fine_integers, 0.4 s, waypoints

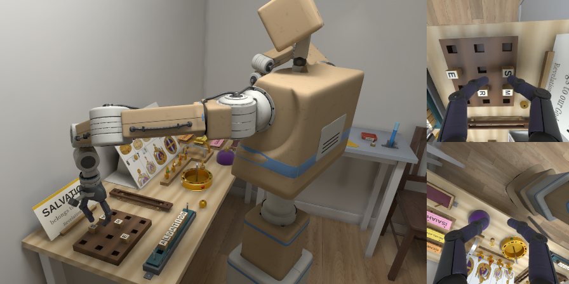R 323 -279 219, 0 0 -100, -77 63 0, 34, tips 0 -26 146, 0 25 147. L 404 484 79, -1 -1 -100, 92 38 -1, 33, tips 0 25 146, 0 -25 147. Base. Camera -356 808 725, 59 -69 -42, -75 -66 4
32342,-27930,21916,-13456,28380,-77,3399,0,-2551,14607,0,2509,14676,40380,48434,7917,-17479,-26100,264,3335,0,2535,14621,0,-2461,14691,0,0,0

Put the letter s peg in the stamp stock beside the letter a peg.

32297,-27962,21948,-13451,28373,-53,3377,0,-2571,14613,0,2475,14702,42363,49510,7363,-17484,-26087,2,3317,0,2500,14575,0,-2451,14697,13,-1,-3
